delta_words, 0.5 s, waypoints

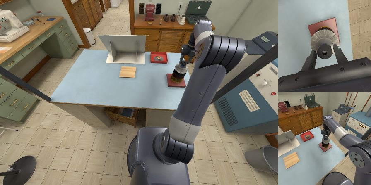R 333 441 566, 0 100 1, 100 0 -5, 48. Base. Head 4 56. Camera 1492, 0 83 56, 100 0 0

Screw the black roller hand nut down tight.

R right 1 down 1 ccw 55 B500500500 E496495
